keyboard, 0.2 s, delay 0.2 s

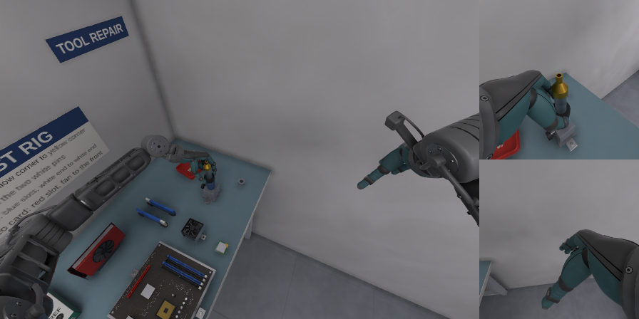R 315 365 283, -24 96 16, 78 9 61, 96, tips 15 -12 123, 21 106 124, 4 106 125, -13 107 122. L -117 603 453, 36 87 -34, -68 -1 -74, 20, tips 16 -23 124, 15 -72 125, 6 -43 65, -10 -42 57. Base. Camera 1527, 0 75 67, 100 0 0

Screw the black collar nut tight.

L> q11 x2 thumb 0 10 2 index -1 -11 2 middle 0 1 1 ring 0 1 2
